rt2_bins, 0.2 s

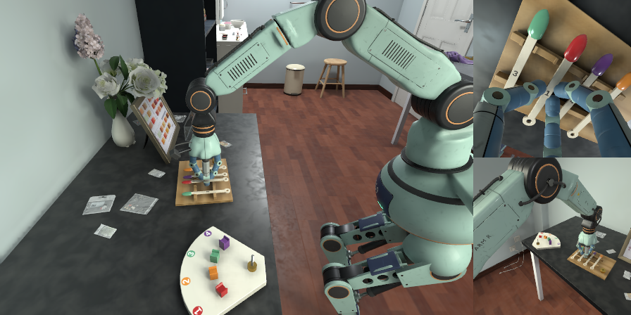R 565 140 777, 0 0 -100, 34 -94 0, 10, tips 0 -16 147, 9 6 147, -10 6 147. Base. Camera 348 760 1256, 17 -83 -53, -98 -21 1

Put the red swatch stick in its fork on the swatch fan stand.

0 128 128 142 128 128 128 243 128 128 128 128 128 128 128 128 128 128 128 128
